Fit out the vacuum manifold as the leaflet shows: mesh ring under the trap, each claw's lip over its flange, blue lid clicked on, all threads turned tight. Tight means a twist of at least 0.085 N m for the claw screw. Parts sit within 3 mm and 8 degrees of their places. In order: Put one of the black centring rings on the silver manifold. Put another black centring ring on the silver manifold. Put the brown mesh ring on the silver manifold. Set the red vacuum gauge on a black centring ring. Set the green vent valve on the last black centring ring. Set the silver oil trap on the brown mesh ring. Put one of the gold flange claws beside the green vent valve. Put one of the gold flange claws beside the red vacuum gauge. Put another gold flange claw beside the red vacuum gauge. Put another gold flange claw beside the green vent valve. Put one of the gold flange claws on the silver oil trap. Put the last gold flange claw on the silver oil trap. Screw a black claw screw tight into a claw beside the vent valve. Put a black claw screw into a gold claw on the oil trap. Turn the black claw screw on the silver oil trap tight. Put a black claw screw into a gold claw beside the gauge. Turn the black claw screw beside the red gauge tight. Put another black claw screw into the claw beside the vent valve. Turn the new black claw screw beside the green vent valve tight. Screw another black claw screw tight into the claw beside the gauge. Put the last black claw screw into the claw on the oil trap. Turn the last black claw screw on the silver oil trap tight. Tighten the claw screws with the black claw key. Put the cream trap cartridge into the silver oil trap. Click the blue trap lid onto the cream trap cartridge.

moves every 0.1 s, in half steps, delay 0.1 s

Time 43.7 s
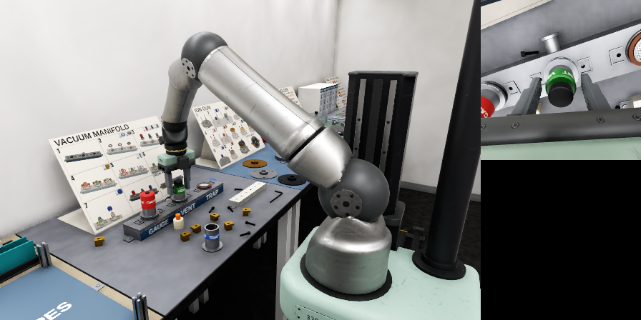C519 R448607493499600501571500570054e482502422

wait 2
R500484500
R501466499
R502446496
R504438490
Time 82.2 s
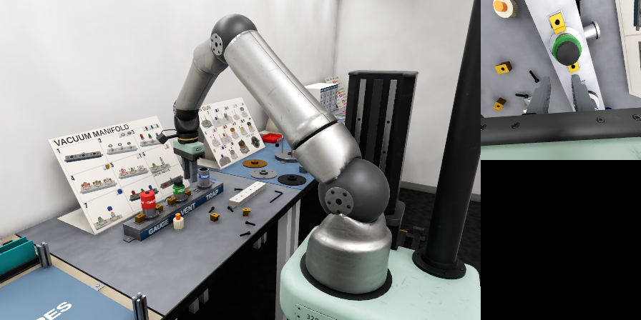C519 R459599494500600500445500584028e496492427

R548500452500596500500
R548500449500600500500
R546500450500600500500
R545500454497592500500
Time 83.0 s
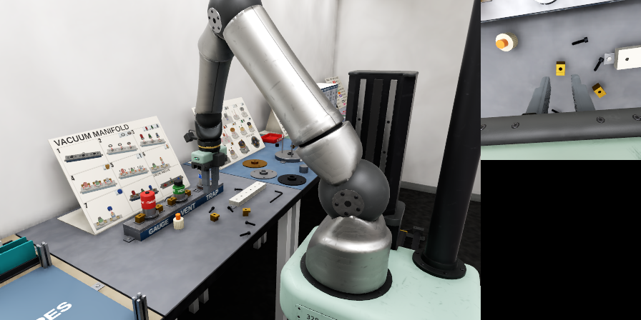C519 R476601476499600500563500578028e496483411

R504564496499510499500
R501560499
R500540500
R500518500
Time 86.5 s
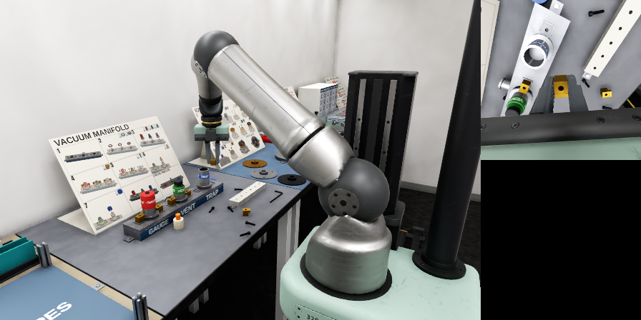C519 R474590519500600500598500481017e487509435

R486560563501554501500
R485576531501534501500
R486582502501516501500
R489566491
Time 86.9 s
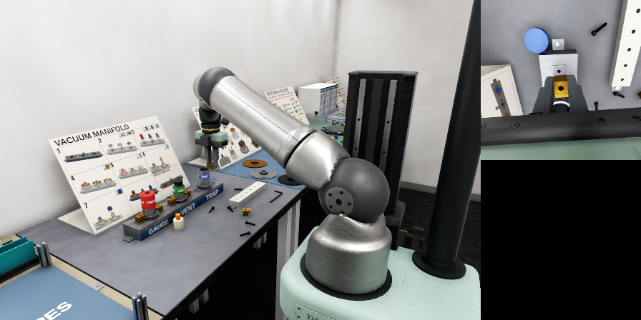C519 R471604530500600499586500449017e485523444

R493544490
R497520494
hold
hold
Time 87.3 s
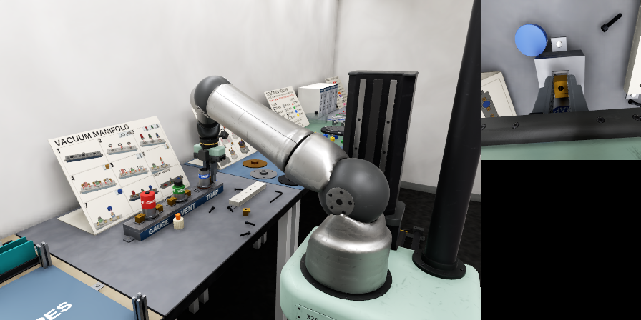C519 R470612528500600500586500448017e484525443

R500502500
R500506500
R500508500
R500508500
R500506500
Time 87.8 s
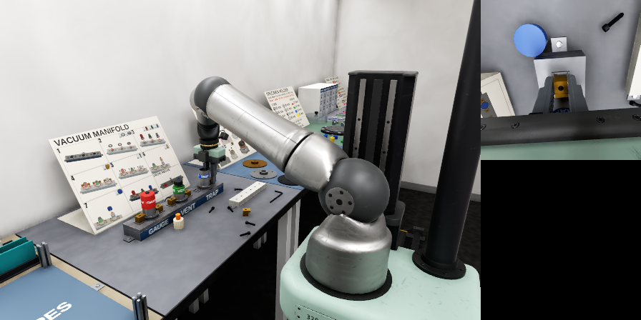C519 R470613528500600500586500448017e484526444

hold
hold
R500502500500502500511
hold
hold
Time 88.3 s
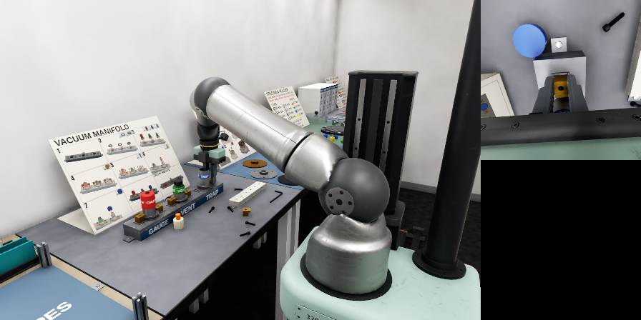C519 R470614528500600500585500448029e483526444

hold
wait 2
R500482500
R500464500
R500440500e500478489
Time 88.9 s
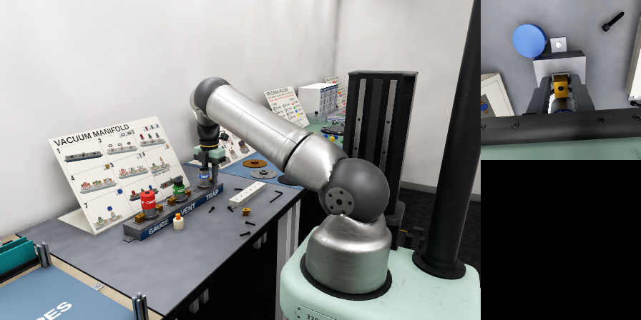C519 R470611528499600500585501447028e484524443

R501426499
R506428492500504500500
R515446481500512500500
R531470454500528500500
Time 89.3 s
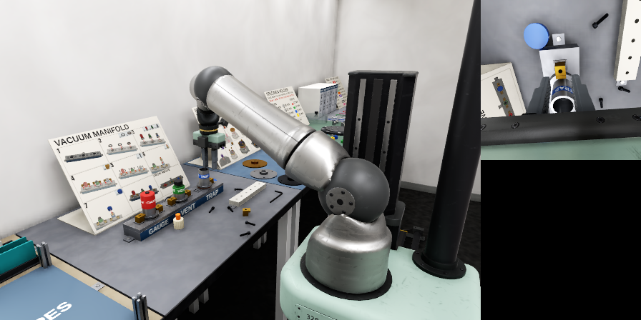C519 R471596527499600500584501445028e484516439

R550490430499544499500
R560498412499554499500
R565500405499560499500
R567500403500562500500
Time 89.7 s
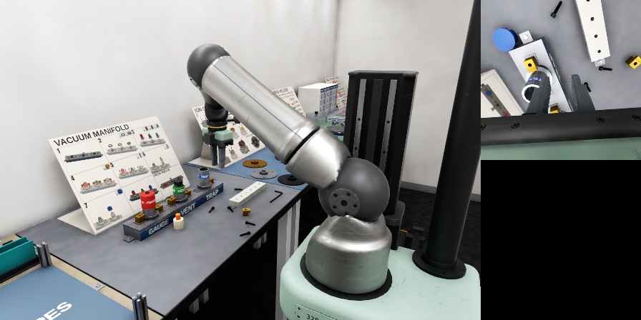C519 R482594511500600500560501420028e482503423

R569500404500564500500e493458426
R566500407499560499500
R557504415499552499500
R542520440499538499500
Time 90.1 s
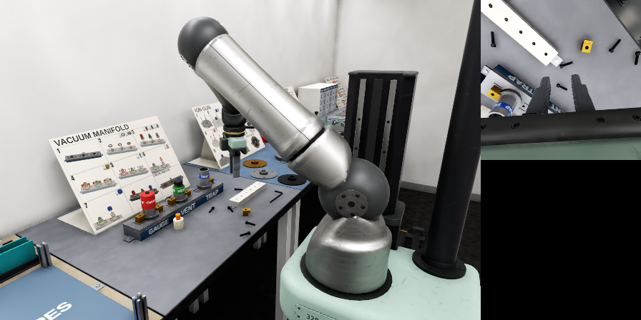C519 R496594490499600501518501402028e482494409

R525540465499524499500
R512566486
R504582496
R500572500
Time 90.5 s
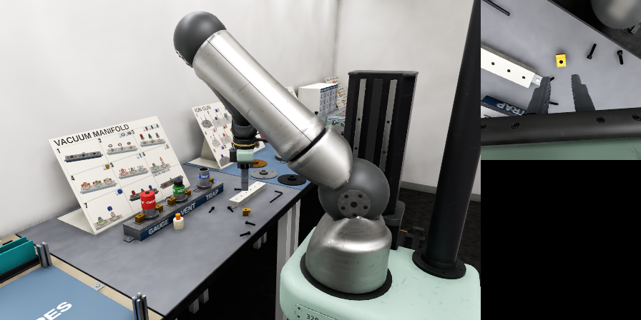C519 R501605483500600500503500400028e480498411

R500546500
R501520499
R500506500
hold
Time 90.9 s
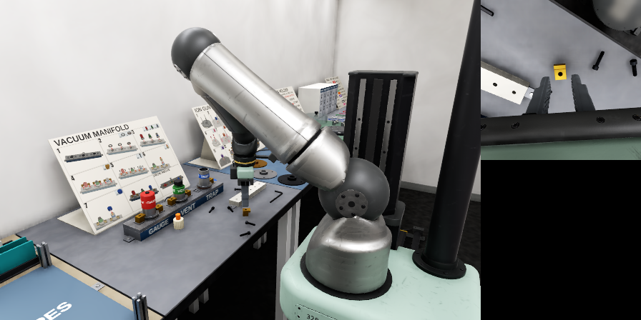C519 R501614483500600500503500400028e478501414

hold
R500516500
R501534501
R500540503
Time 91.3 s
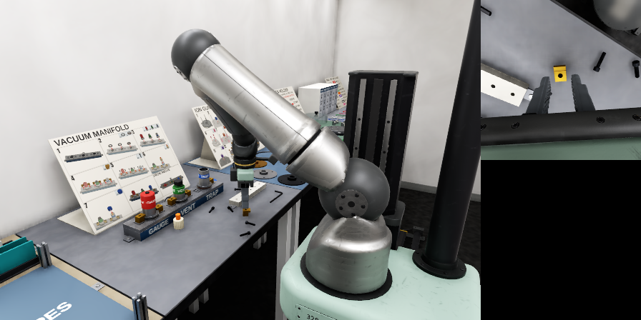C519 R501617483500600500503500400028e478503416

R499536501
R499522499
hold
hold
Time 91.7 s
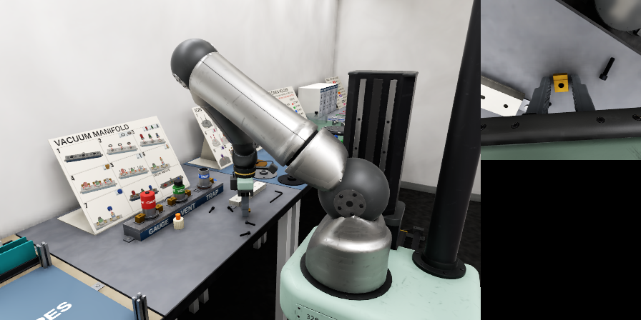C519 R501622483500600500503500400028e477506418

hold
R500500500500500500472
hold
hold
hold
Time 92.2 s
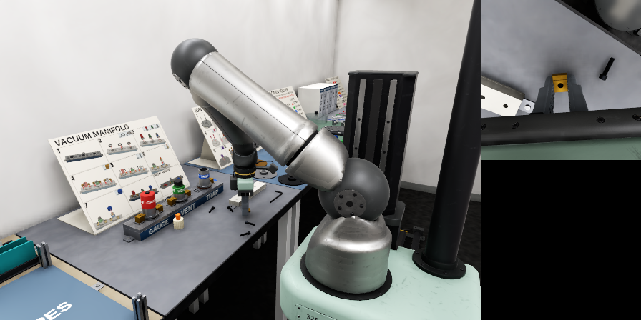C519 R501622483500600500503500400017e477506418

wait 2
R500486500
R500468500
R494444503500496500500
R486428511500490500500e508472468
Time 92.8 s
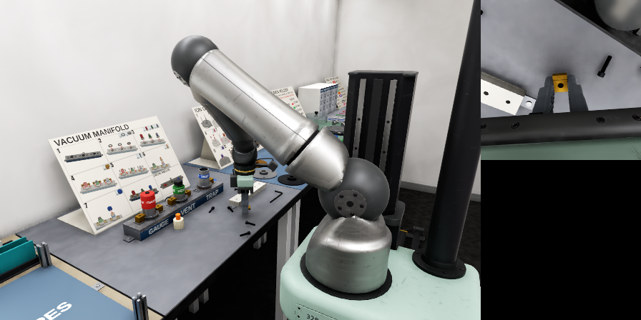C519 R501617483500600500504500400017e478502415

R466430522499478499500
R444442534499464499500
R425464546500450500500
R412484553500442500500
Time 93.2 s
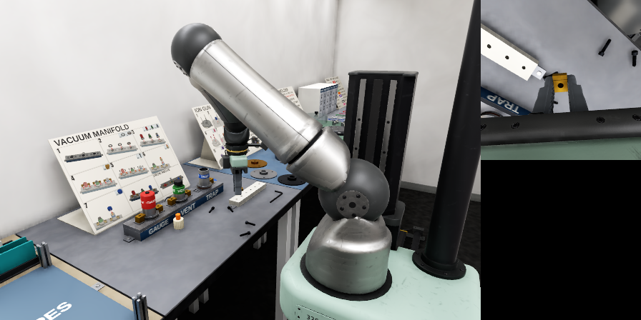C519 R492603489500600500525500403017e479500413

R405498557500438500500
R405500557500438503500
R407502556500440503500
R415508553500444503500
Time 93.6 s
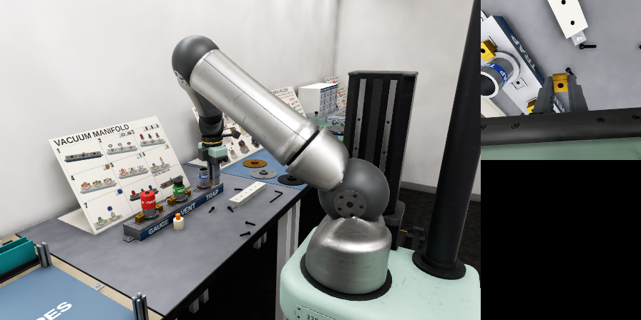C519 R471602502500600499567499425017e477507421

R440526544501458501500
R467542535501474501500
R487542524500488503500
R500534514
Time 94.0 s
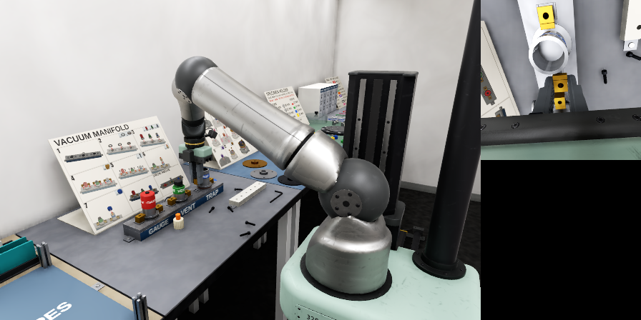C519 R459609511500600499585500447017e477517430

R504518504e494514503
hold
R500500500
hold
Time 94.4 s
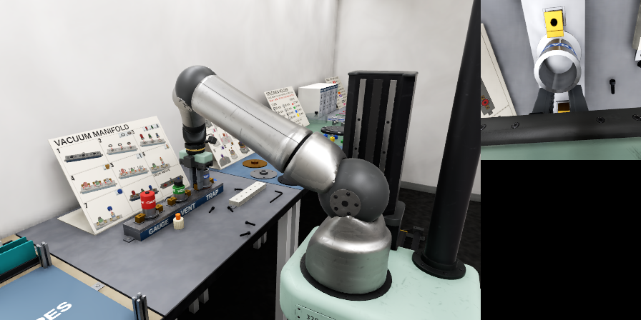C519 R460612512499600499585500447017e476519430

hold
R500506500
R500512500
R500510500
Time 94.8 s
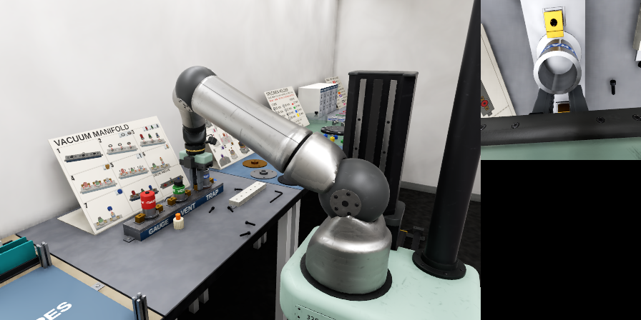C519 R460613512499600499585500447017e476519430

hold
hold
R500502500500500500511
hold
hold
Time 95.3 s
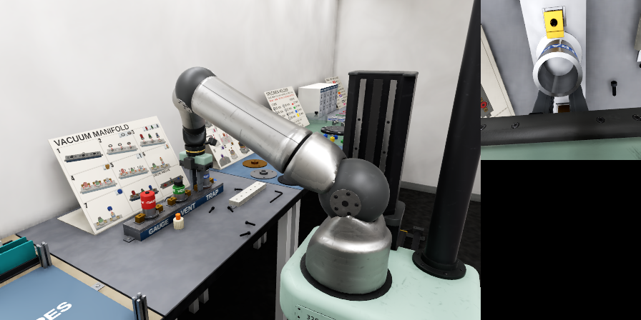C519 R460614512499600500585500447028e476519430

hold
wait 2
R500486500
R500468500
R500444500
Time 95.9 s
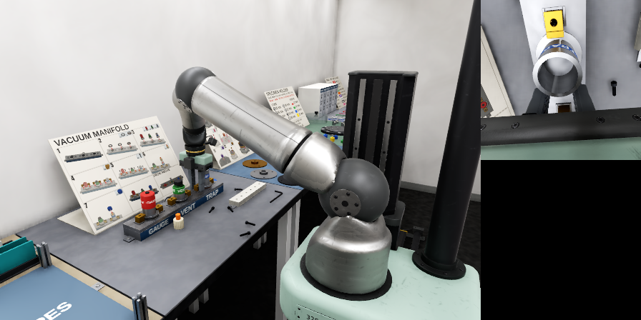C519 R460612512499600500585500447028e476518430

R500428500
R503426500500502500500
R508434506499506499497
R528458518499522499500
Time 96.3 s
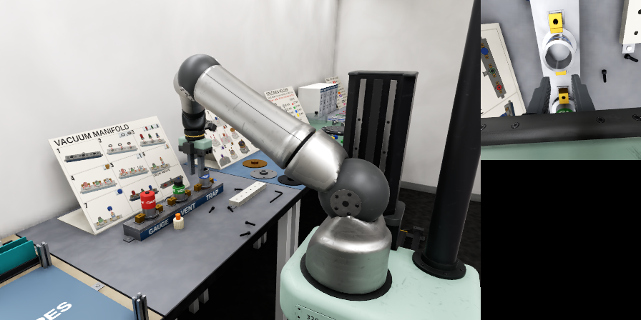C519 R460597512499600500584500446027e479511428

R550480532500542500500
R571494546500560500500
R586500556500572500496
R592502559500576500500
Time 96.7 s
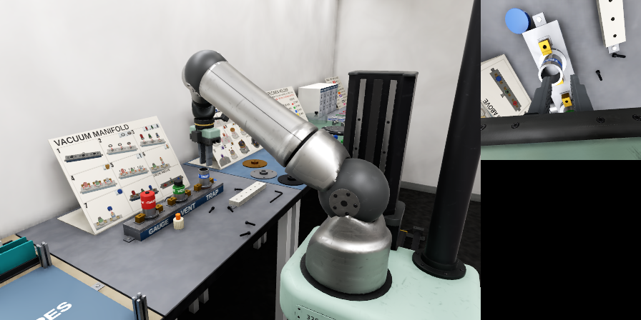C519 R473592520500600500559500419021e483512434

R589500556501574499500
R570508544501558499500
R546522531500540500500e509530530
R524550516500522500500
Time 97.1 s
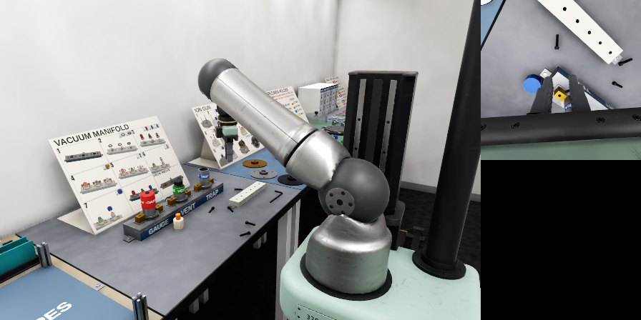C519 R490594531500600500514500401021e488518443

R508576506
R503590500
R500590500
R500568500
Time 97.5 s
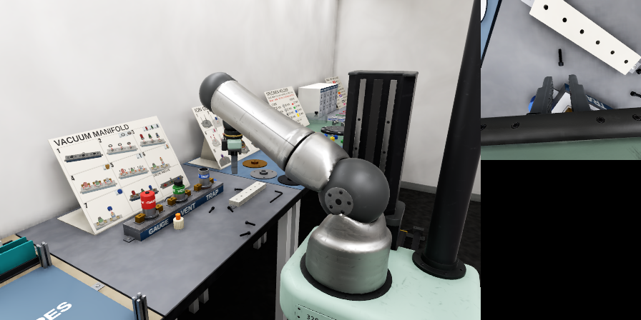C519 R492611532500600500507500400021e486527446

R500540500
R499518499
hold
R500500500
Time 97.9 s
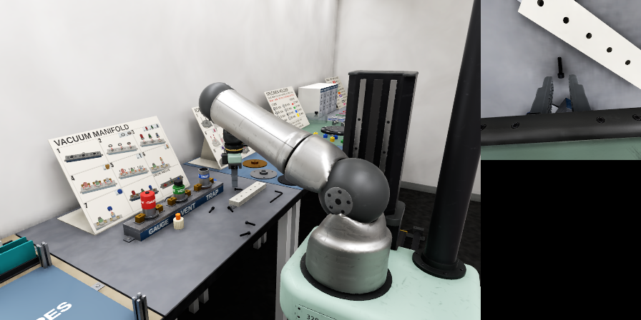C519 R492619532500600500507500400021e486529447

hold
R500502500
R500510500500502500500
R500518500
R500522500
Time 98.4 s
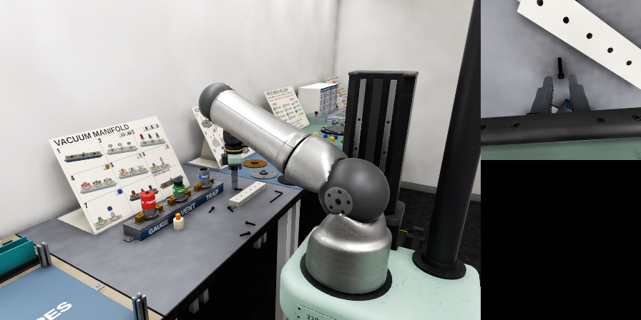C519 R492620532500600500507500400021e486530448

R500520500
R500512500
hold
hold
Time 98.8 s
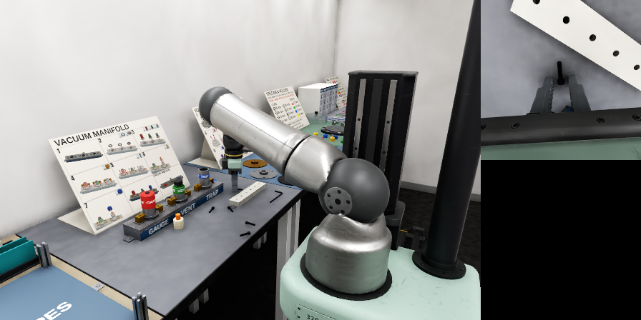C519 R492623532500600500507500400021e486532448

R500500500500500500479
hold
hold
hold
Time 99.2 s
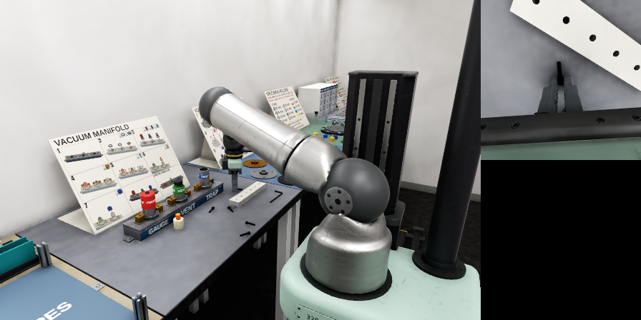C519 R492623532500600500507500400009e486532448

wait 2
R500484500500496500500
R500468500500488500500
R499468501500472500500
R497478503500460500500
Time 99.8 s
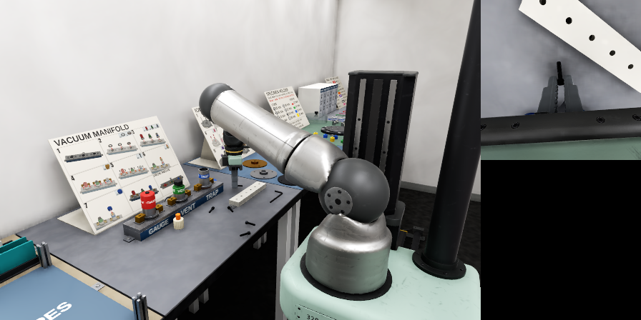C519 R492618532500600500518500402009e486528448

R498486504500462500500e504494502
R498492504500470500500
R497498503499476499500
R499498501500478500500
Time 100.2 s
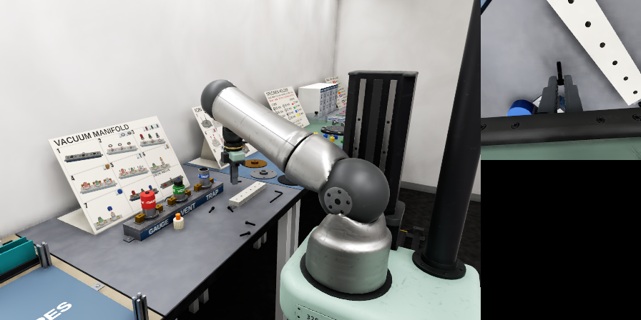C519 R491616533500600500541500409009e487527448

R500500503500476500500
R500500503500472500500
R497500503500456500500
R496500504500436500500
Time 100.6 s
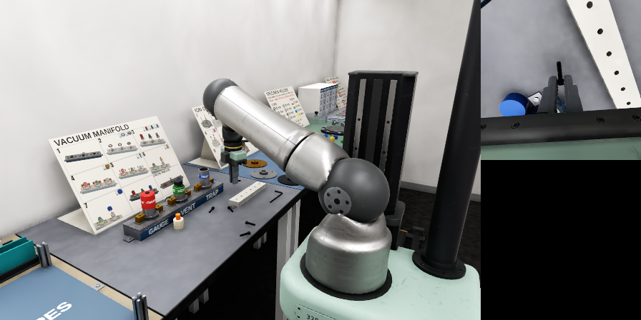C519 R491616534500600500563500422009e489526449

R494500508500416500500
R494500508500400500500
R494498508500394500500e517494512
R494500508500394500500e517496512
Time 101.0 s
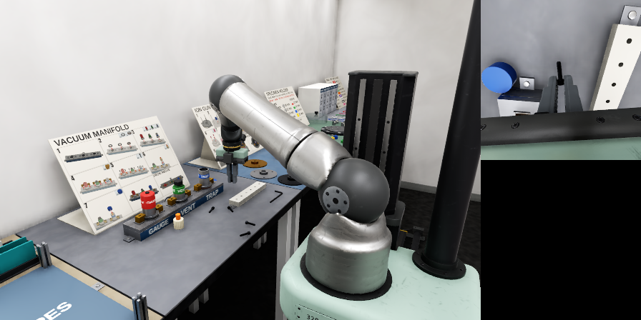C519 R490616535500600500599500484009e493525451

R493502510500394500500e518498513
R496500510500394500500
R494498508500392500500
R494498508500392500500
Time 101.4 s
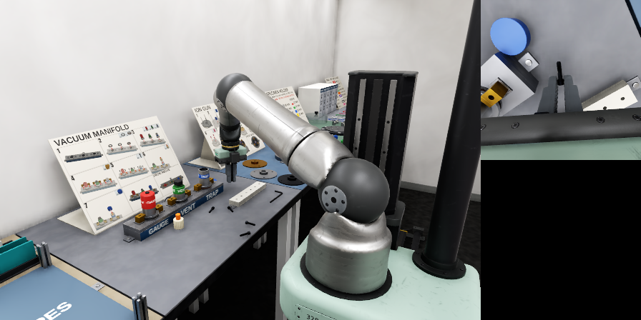C519 R489616537500600500579500561009e497524454

R493500510500394500500
R493502510500394500500
R494500508500392500500
R494500508500394500500
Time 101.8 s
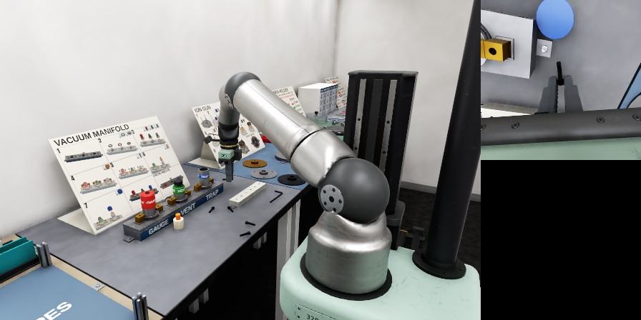C519 R487616539500600500508500600009e502523457

R494500508500398500500
R496500507500406500500
R497500506500428500500e508504506
R497500506500450500500
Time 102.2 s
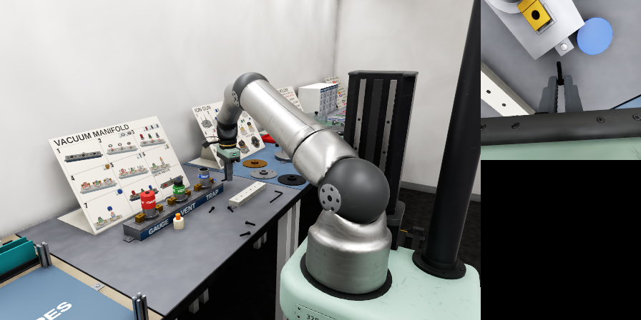C519 R486616541500600500443500582009e506524459

R496502501500468500500
R499500501500482500500
R499500501500486500500
R497502500500484500500
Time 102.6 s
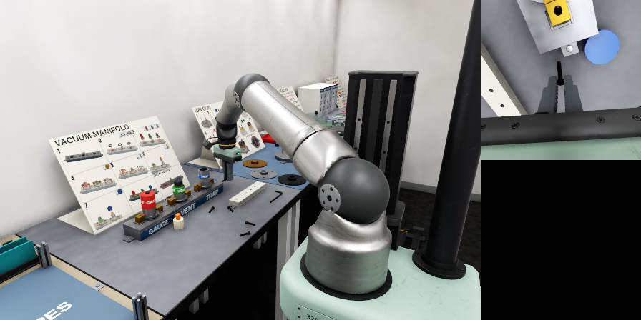C519 R486616542501600500428500570009e507525460

R497502497500480500500
R497504497500476500500
R493512493500476500500
R489518486500482500500
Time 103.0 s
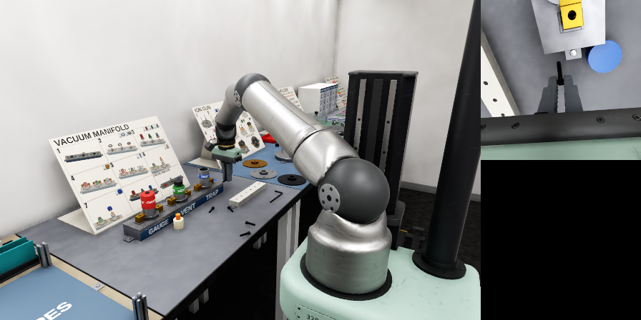C519 R485618541501600500418500557009e507525460

R488512484500490500500
R493500487
R495486491
R493474490
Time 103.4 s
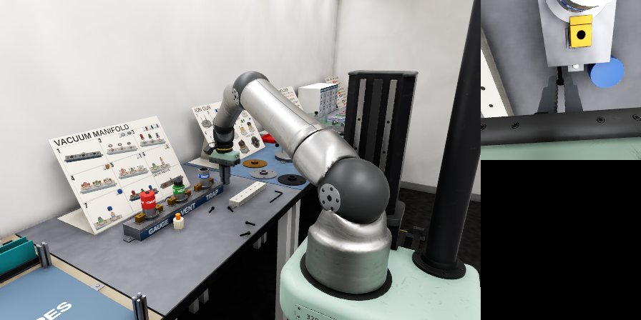C519 R483618538501600500415500553009e506523459

R486470483
R484474477
R482484476
R485488478
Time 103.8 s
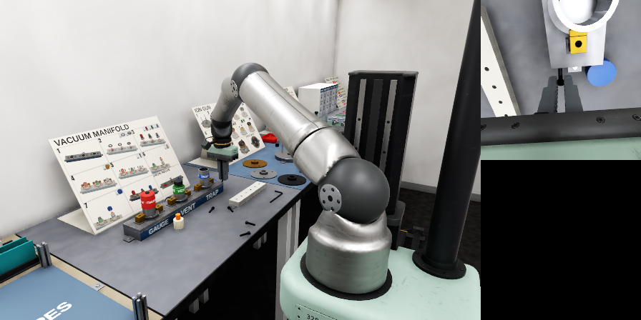C519 R481613535501600501415500553009e505517455

R492480488499500501500
R499466499
R503446506
R504426507
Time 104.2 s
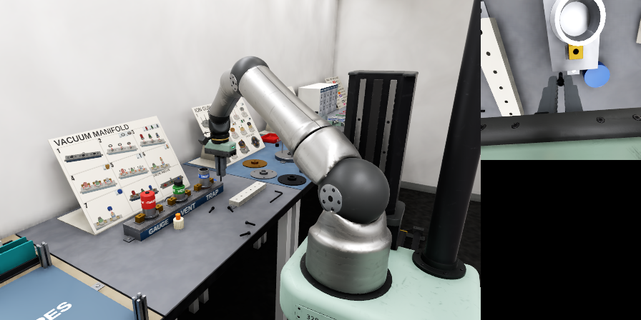C519 R480605534500600500415500553008e505513453

R494420494
R478426477
R459446451
R445468431
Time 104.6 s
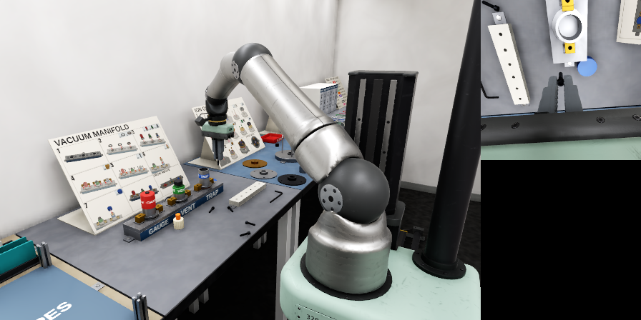C519 R475590528500600500415500553008e505504447

R434486419
R430498415e466468444
R431504416e467474445
R437510422e473480454
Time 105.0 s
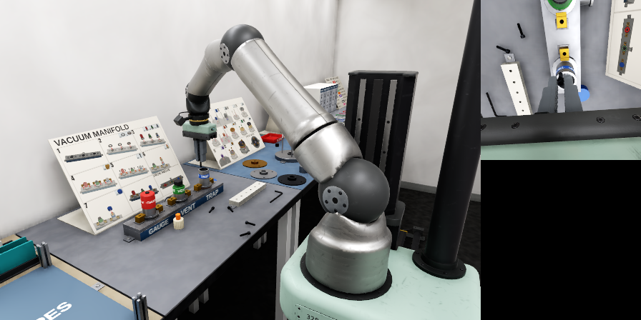C519 R460588510500600500415500553008e498497435

R456530442e478494471
R471548464
R486548483
R494536494
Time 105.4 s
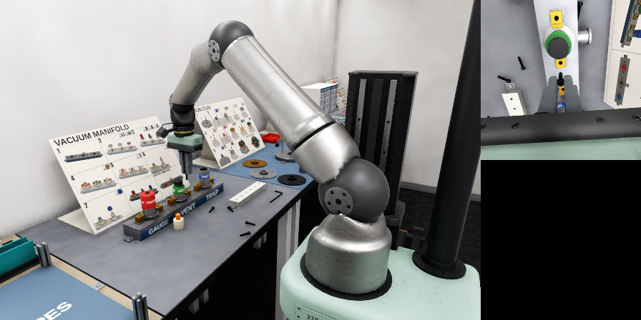C519 R453597501501600500415500553008e494497431

R500518500
hold
hold
hold
R500512500
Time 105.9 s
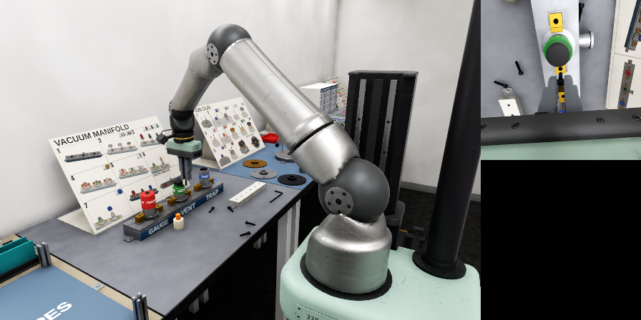C519 R453599501500600500415500553008e493498432

R501524501
R501534501
R500536500
R499532499
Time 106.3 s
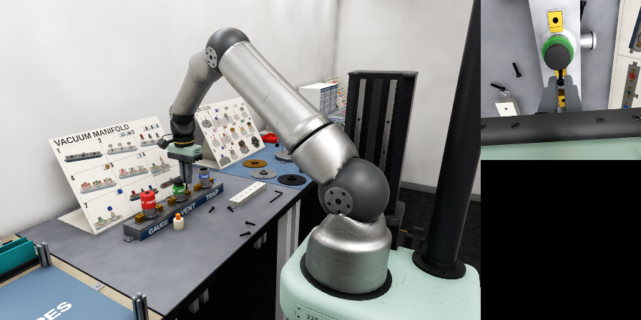C519 R453605501500600500415500553008e492501434

R499524499
R500512500
R500504500
hold
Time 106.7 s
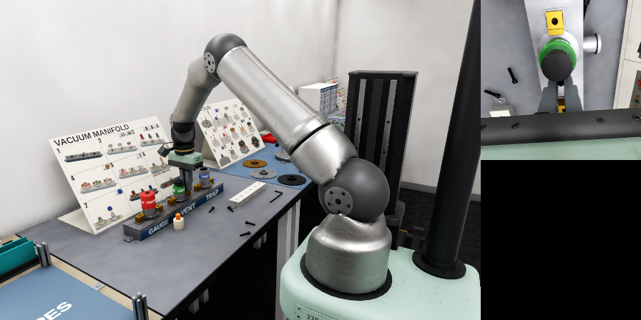C519 R453609501500600500415500553009e491503435

hold
R500500500500500500510
R500500500500500500504
hold
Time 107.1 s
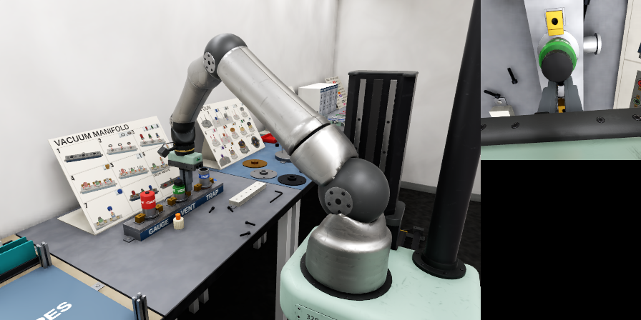C519 R453609501500600500415500553012e491503435

hold
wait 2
R501500510
R498500516
R490500501
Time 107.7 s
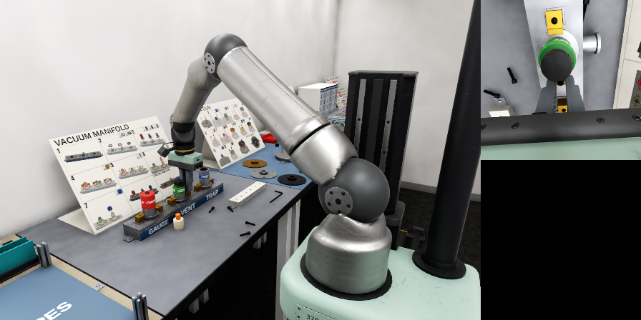C519 R453609502500600500415501553013e491504435

R483498485
R489498477
R503498483
R520500509
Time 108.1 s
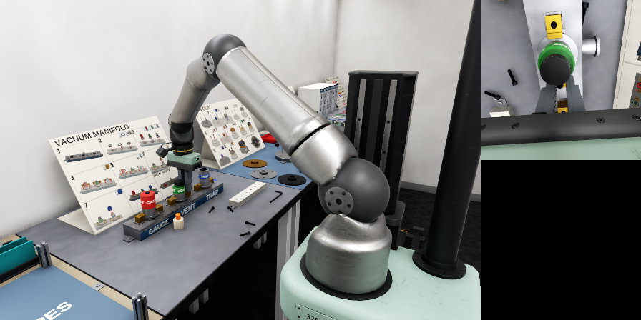C519 R452609499501600500415501553012e491502433

R525500529
R515500530
R495500515
R479500492
